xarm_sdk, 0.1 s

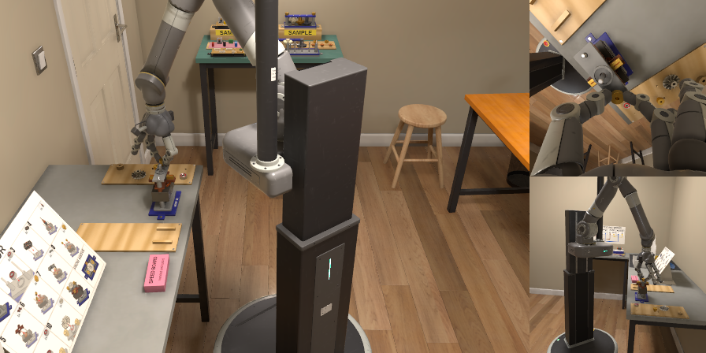R 417 251 979, 0 1 -100, 97 25 0, 16, tips 0 -22 175, 30 108 170, 0 18 177, -30 103 172. Base. Camera -1010 835 1863, 69 -49 -54, -58 -82 -1
arm.set_servo_cartesian([417.2, 250.6, 978.8, 179.8, -0.3, 104.3])
arm.set_gripper_position(91)
arm.move_thumb(0.0, -21.5, 174.5)
arm.move_index(30.3, 107.5, 170.3)
arm.move_middle(0.0, 18.1, 177.0)
arm.move_ring(-30.3, 102.9, 172.1)
base.move(0.0, 0.0, 0.0)

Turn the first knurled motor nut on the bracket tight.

arm.set_servo_cartesian([417.8, 248.3, 979.6, 180.3, -0.3, 96.0])
arm.set_gripper_position(10)
arm.move_thumb(0.0, 17.3, 151.6)
arm.move_index(30.3, 103.6, 172.8)
arm.move_middle(0.0, -38.4, 134.7)
arm.move_ring(-30.3, 94.9, 175.6)
base.move(0.2, 0.0, 0.0)
